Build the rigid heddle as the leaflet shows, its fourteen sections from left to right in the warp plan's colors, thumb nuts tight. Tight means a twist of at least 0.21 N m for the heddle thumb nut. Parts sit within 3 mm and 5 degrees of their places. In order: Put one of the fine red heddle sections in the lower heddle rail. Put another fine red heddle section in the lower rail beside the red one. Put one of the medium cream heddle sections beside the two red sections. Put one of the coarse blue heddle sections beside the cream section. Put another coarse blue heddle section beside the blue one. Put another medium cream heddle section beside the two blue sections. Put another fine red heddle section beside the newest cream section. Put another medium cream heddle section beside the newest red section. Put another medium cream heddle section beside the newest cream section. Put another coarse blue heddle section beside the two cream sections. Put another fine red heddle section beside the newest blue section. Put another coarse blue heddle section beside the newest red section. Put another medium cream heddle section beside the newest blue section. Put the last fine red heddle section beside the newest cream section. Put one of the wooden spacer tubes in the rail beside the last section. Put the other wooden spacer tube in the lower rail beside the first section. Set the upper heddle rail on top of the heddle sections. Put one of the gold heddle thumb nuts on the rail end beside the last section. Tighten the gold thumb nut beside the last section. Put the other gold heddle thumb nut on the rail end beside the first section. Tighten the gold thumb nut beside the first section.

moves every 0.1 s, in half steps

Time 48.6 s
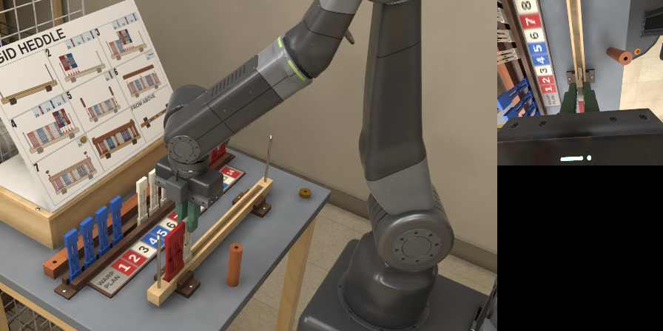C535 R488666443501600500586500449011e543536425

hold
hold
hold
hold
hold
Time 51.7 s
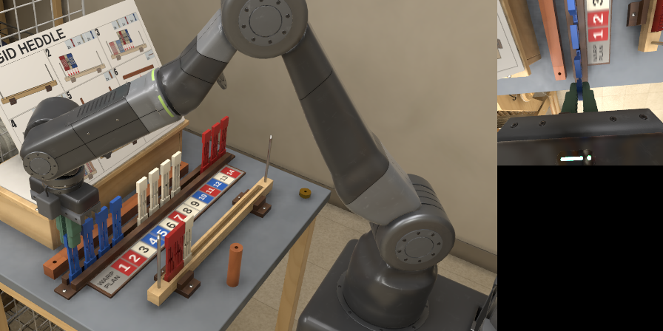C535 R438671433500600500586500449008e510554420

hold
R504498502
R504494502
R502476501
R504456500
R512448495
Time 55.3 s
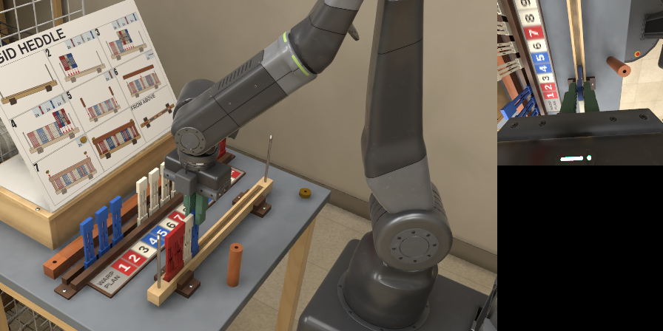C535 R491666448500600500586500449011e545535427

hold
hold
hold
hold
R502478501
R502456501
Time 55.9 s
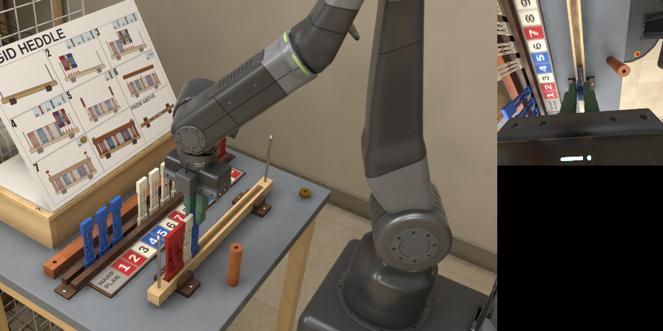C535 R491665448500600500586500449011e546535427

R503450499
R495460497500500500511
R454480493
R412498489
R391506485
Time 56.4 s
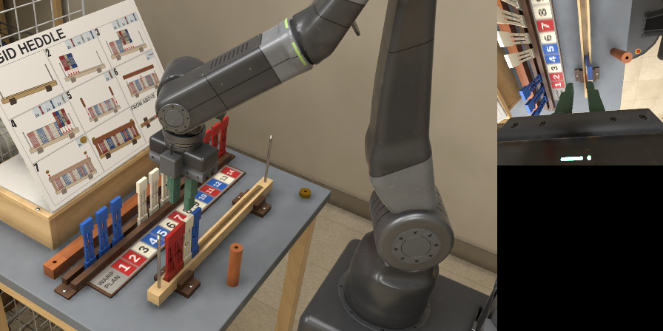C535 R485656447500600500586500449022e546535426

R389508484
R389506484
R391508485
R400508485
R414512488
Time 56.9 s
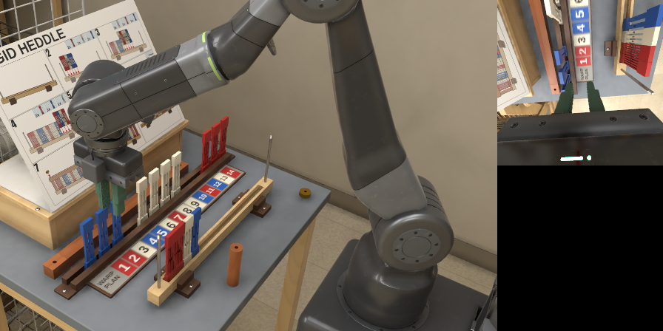C535 R455659443501600500586499449022e524545425

R442528491
R471544496
R489548499
R500542500
R504526500
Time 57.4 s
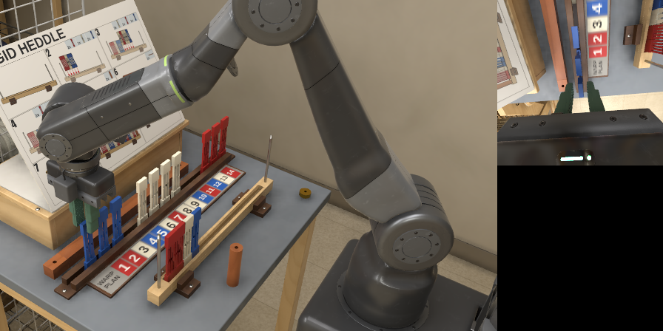C535 R443670441500600500586500449022e513552424

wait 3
R502498501
hold
R502498501500500500478
hold
hold
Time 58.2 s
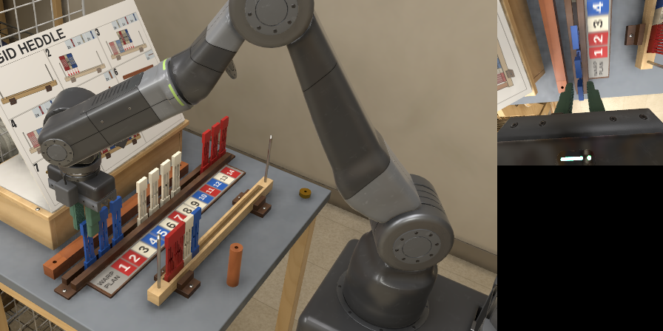C535 R443671441500600500586500449014e512552424

hold
hold
hold
R503488499
R503468499
R507452499
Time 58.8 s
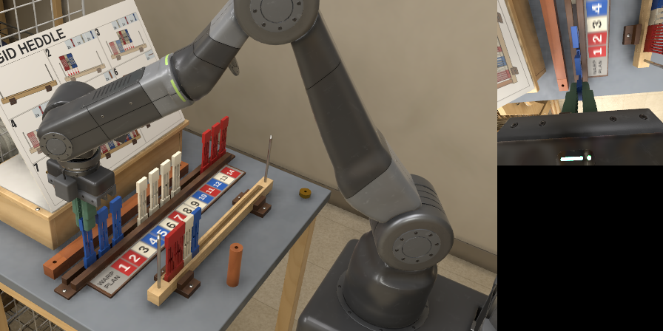C535 R443667441500600500586500449007e514551424

R514448494
R532458489
R554474487
R573488501
R587496528
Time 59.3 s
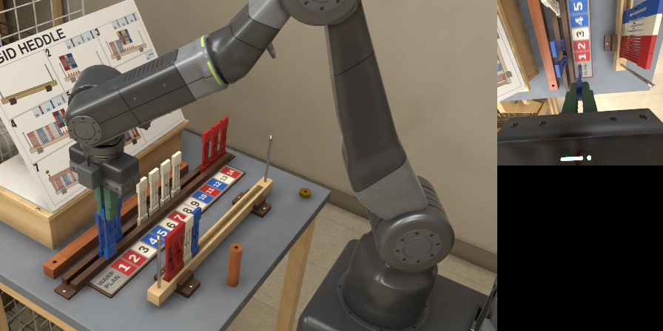C535 R456659440500600500586500449007e525544424

R593498552
R595498560
R594498559
R592500558
R590502544
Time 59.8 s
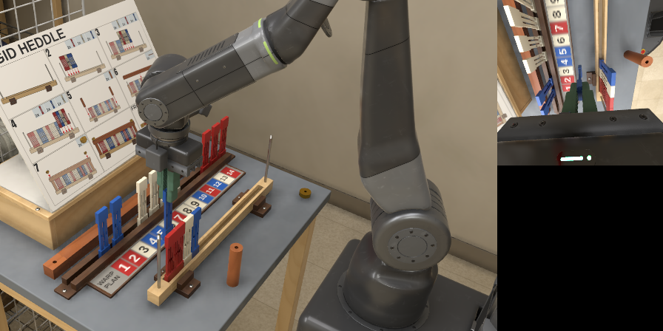C535 R480659455500600499586500449007e541537429

R585506518
R572508496
R553510484
R532506485
hold
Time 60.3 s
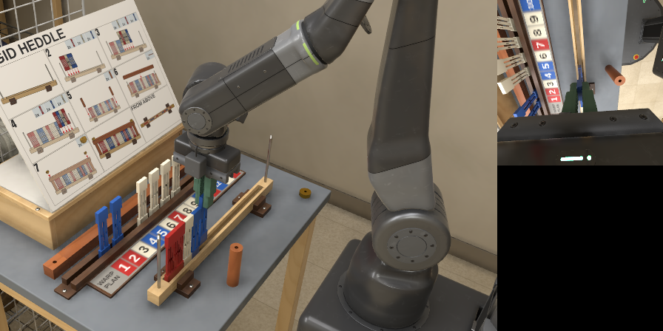C535 R494661454500600500586500449007e551534429

R504500497
hold
hold
R500506500
R500514500
R501518498
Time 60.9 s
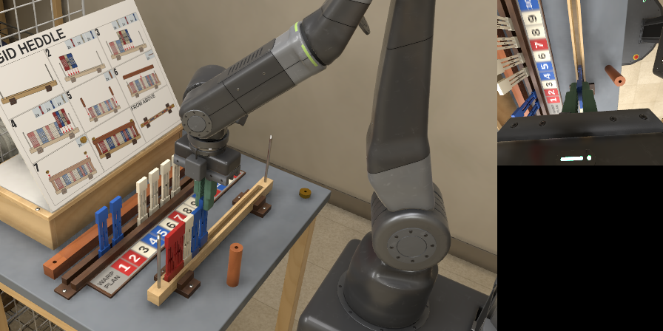C535 R495663454500600500586500449007e549534429

R499518497
R499514497
R499508497500500500510
R500502500499500502504
R502500501
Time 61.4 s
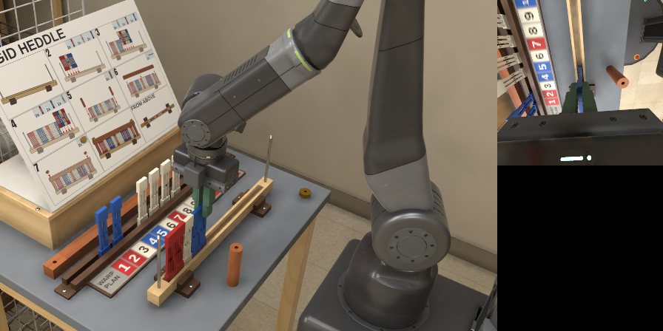C535 R494666453500600500586500449007e546535429

R502500501
hold
hold
hold
hold
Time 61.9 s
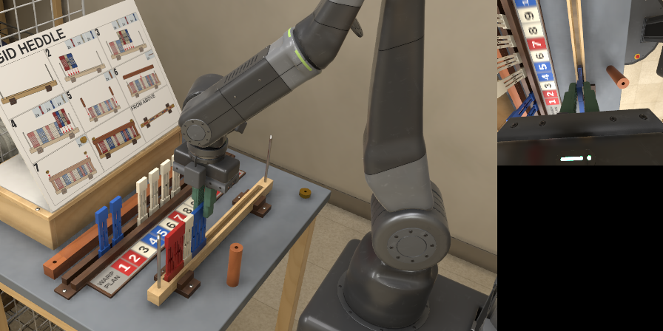C535 R494666453499600499586500449011e546535429

hold
hold
hold
R503482499
R503464499
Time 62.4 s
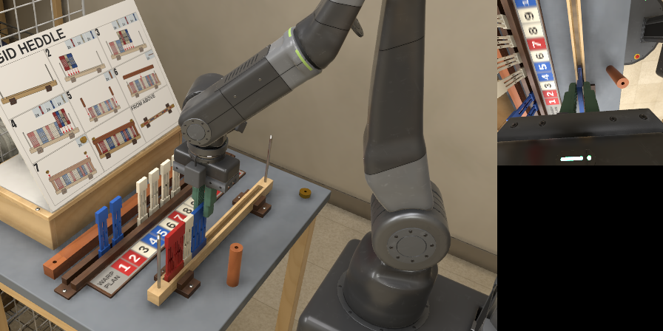C535 R494665453500600499586500449011e548535429

R500454500
R496456503501500498511
R476474517
R450492533
R430504545500500500500
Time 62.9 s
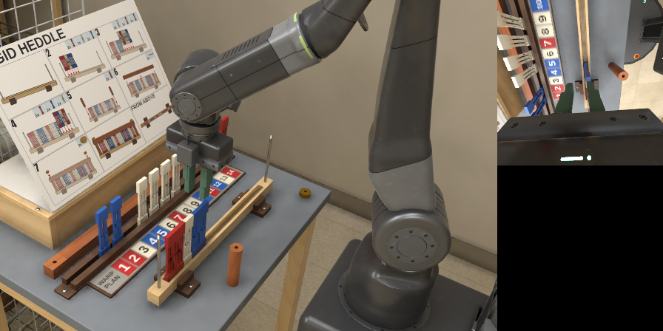C535 R491657456500600500586500449022e550534429

R420508551
R418508555
R419508553
R430512545
R445518537
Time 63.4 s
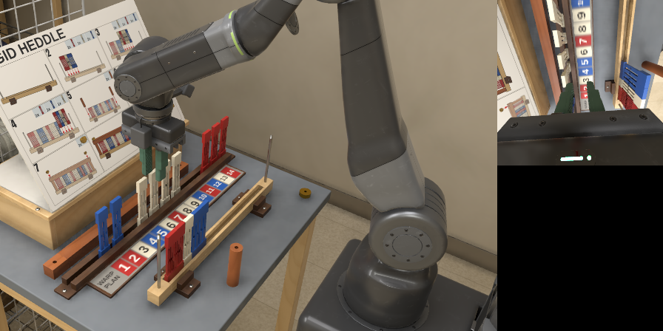C535 R468659470501600500586499449022e531542437

R466532523
R486544511
R496544503
R500538500
R503522499
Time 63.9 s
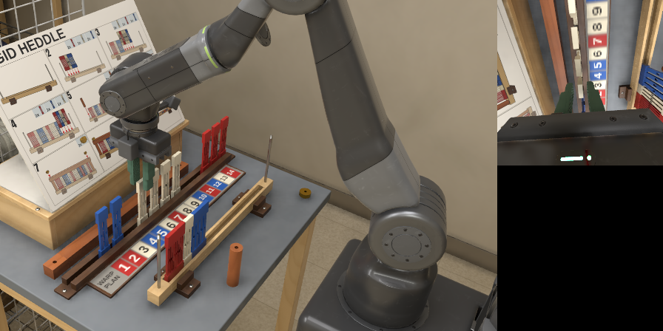C535 R463670474500600500586500449022e521548440

hold
hold
hold
R502498501500500500478
hold
hold
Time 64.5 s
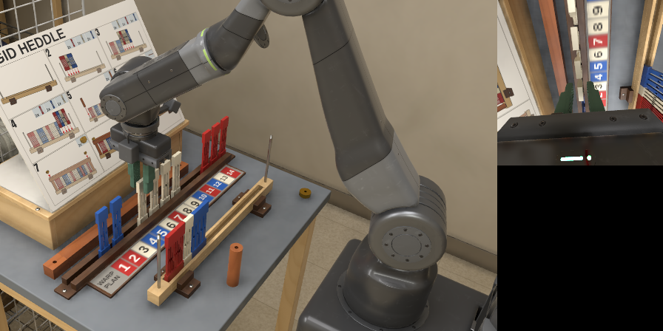C535 R463671474500600500586500449022e521548440

hold
hold
R501500498
R501496498
R503478499
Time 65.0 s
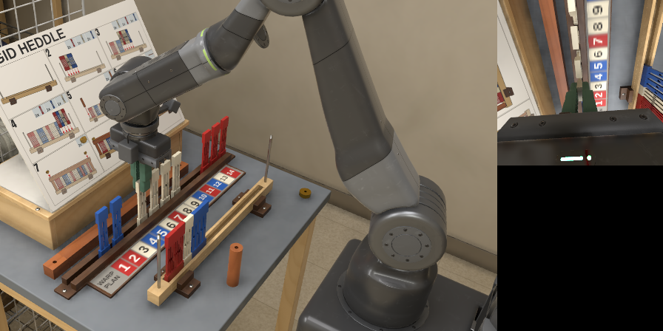C535 R463670474500600500586500449007e521548440

R505456498
R512448495
R524452488
R549468478
R574484468
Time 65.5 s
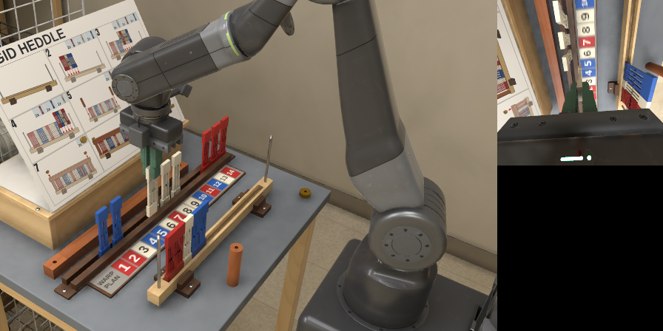C535 R468660471500600500586500449007e531542437

R593496467
R603500469
R596504470
R581508469
R562510471
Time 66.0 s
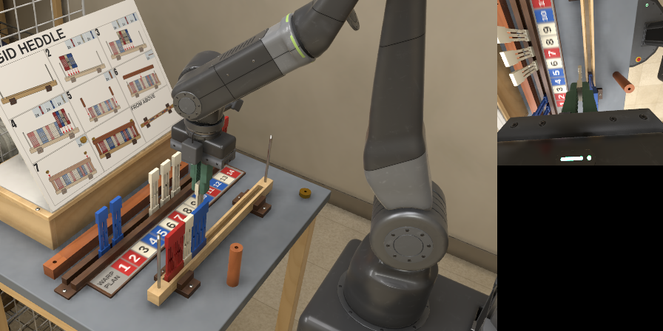C535 R492660463500600500586500449007e548535432

R544508475
R523504485
hold
hold
hold
